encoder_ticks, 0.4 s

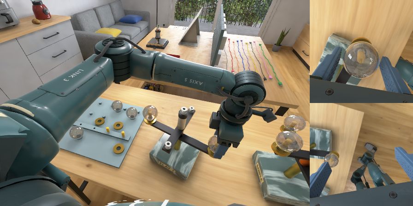R joints 158 85 -131 109 -76 115 -103, 330 -441 371, -1 -1 -100, -78 -62 1, 110. L joints 89 13 -95 94 -91 85 2, 420 -11 179, -1 0 -100, -98 -18 1, 66. Torso joints 445. Base. Head 28 42. Camera 103 39 579, 66 35 -67, 47 -88 0
3846,3017,560,3290,1183,3353,872,110,3060,2199,971,3122,1013,3021,2068,66,445,0,0,2048,2366,2527

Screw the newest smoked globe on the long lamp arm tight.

3844,3022,557,3294,1179,3349,872,110,3053,2203,971,3125,1006,3014,2648,66,449,0,0,2048,2365,2527
